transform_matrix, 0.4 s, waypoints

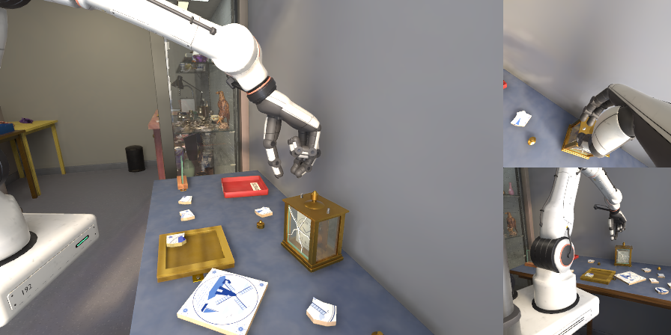R 694 178 203, -1 0 -100, 94 33 -1, 26, tips 21 43 176, 34 90 178, 9 90 178, -14 57 93, -31 56 85. Base. Camera 627 -439 398, -4 95 -30, 100 4 -1
matrix: -0.333 0.943 -0.013 0.694 0.943 0.333 0.003 0.178 0.007 -0.012 -1.000 0.203; gripper: 0.026; thumb: 0.021 0.043 0.176; index: 0.034 0.090 0.178; middle: 0.009 0.090 0.178; ring: -0.014 0.057 0.093; little: -0.031 0.056 0.085
base: 0.000 0.000 0.000

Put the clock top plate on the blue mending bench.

matrix: -0.490 0.872 -0.009 0.748 0.872 0.490 0.002 0.122 0.006 -0.007 -1.000 0.203; little: -0.030 0.056 0.085
